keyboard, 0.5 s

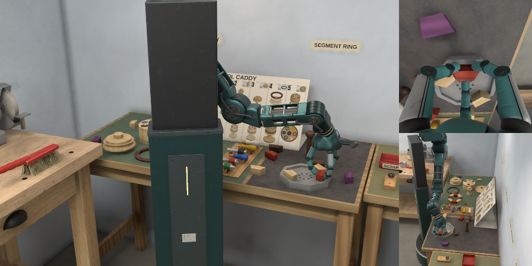R 421 719 1504, -1 100 0, -82 -1 -57, 33, tips 0 -21 152, 20 12 152, -26 15 152. Base. Camera 760, -1 35 94, 100 2 0

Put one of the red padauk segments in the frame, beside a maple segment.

> d5 f2 x15 index 1 0 1 middle -1 2 1
